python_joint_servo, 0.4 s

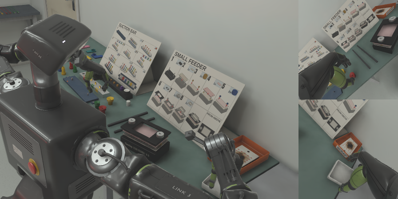R joints 121 88 -126 130 60 -58 50, 407 -339 861, 1 0 -100, 100 1 1, 89, tips 15 -6 124, 24 99 125, 6 99 125, -10 40 66, -21 40 59. L joints 104 81 -85 134 85 -69 33, 381 253 966, 1 0 -100, -92 39 -2, 40, tips 15 -19 124, 24 -74 125, 7 -74 125, -10 -40 66, -21 -39 60. Torso joints 319. Base. Camera -315 -624 1563, 66 56 -50, 67 -74 5
right.servo_j([2.111, 1.532, -2.204, 2.266, 1.040, -1.020, 0.878])
right.gripper.move(0.089)
right.move_thumb(0.015, -0.006, 0.124)
right.move_index(0.024, 0.099, 0.125)
right.move_middle(0.006, 0.099, 0.125)
right.move_ring(-0.010, 0.040, 0.066)
right.move_little(-0.021, 0.040, 0.059)
left.servo_j([1.815, 1.416, -1.488, 2.339, 1.478, -1.211, 0.576])
left.gripper.move(0.040)
left.move_thumb(0.015, -0.019, 0.124)
left.move_index(0.024, -0.074, 0.125)
left.move_middle(0.007, -0.074, 0.125)
left.move_ring(-0.010, -0.040, 0.066)
left.move_little(-0.021, -0.039, 0.060)
torso.move(0.319)
base.move(0.000, 0.000, 0.000)

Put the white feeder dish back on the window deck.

right.move_thumb(0.015, -0.005, 0.124)
right.move_index(0.024, 0.098, 0.125)
left.servo_j([1.784, 1.587, -1.460, 2.217, 1.623, -1.199, 0.230])
left.move_index(0.024, -0.075, 0.125)
